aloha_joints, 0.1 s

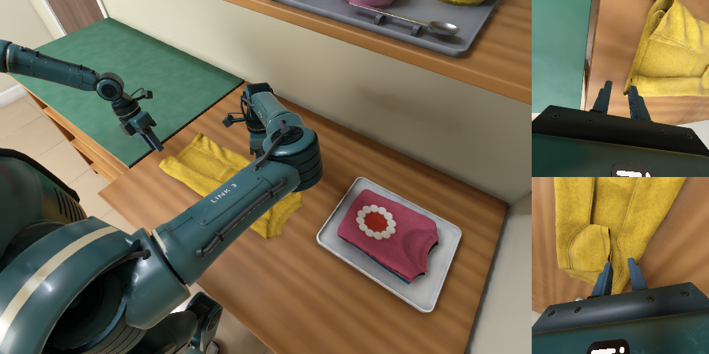R joints 91 24 -112 68 -76 84 -74, 521 -184 862, -21 -10 -97, 88 42 -23, 27. L joints 101 41 -127 100 112 -45 35, 455 149 852, -2 -35 -94, -15 -93 35, 30. Torso joints 386. Base. Camera 73 -424 1492, 53 26 -81, 43 -90 -1
[1.765, 0.722, -2.208, 1.739, 1.954, -0.791, 0.608, 0.27, 1.595, 0.421, -1.955, 1.187, -1.335, 1.461, -1.300, 0.25, 0.386, 0.000, 0.000, 0.000]

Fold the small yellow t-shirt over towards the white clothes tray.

[1.809, 0.710, -2.222, 1.797, 1.862, -0.803, 0.731, 0.27, 1.625, 0.423, -1.943, 1.236, -1.349, 1.450, -1.321, 0.25, 0.384, 0.000, 0.000, 0.000]
